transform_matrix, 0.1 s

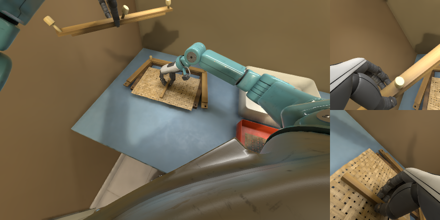R 559 -247 37, 2 1 -100, 77 63 3, 9, tips 15 33 125, 24 56 125, 7 58 126. L 597 -80 349, 6 -5 -100, -99 -13 -6, 24, tips 15 -27 124, 24 -65 125, 7 -65 125. Base. Head -26 57. Camera 137 -30 513, 49 -23 -84, -44 -90 0
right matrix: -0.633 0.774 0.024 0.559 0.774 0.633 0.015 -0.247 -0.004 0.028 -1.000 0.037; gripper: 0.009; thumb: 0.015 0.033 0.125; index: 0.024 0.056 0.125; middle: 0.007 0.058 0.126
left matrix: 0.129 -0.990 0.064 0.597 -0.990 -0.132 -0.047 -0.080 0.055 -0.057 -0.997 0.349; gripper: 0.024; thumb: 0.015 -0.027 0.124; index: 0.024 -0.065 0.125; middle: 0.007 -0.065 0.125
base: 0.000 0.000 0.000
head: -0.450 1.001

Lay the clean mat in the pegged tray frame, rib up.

right matrix: -0.633 0.774 0.025 0.568 0.775 0.632 0.014 -0.257 -0.005 0.028 -1.000 0.037; gripper: 0.000; thumb: 0.019 0.048 0.120; index: 0.022 0.046 0.122; middle: 0.006 0.054 0.124
left matrix: 0.129 -0.990 0.064 0.597 -0.990 -0.132 -0.048 -0.080 0.056 -0.057 -0.997 0.350; gripper: 0.009; thumb: 0.016 -0.045 0.119; index: 0.023 -0.056 0.122; middle: 0.006 -0.058 0.122
